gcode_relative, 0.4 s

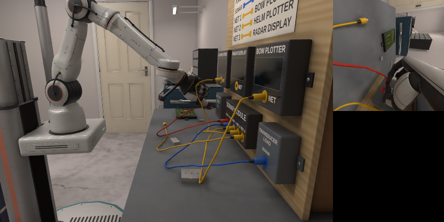R 695 -8 956, 78 -12 -61, 7 99 -11, 0, tips 24 51 154, 29 81 158, 9 64 89, -14 60 80, -31 59 72. Base. Camera 448 -959 1175, 5 97 -23, 100 -5 -1

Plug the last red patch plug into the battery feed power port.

G91 G1 X16.3 Y0.6 Z-16.7 A-0.1 B0.1 C0.9 S0.0
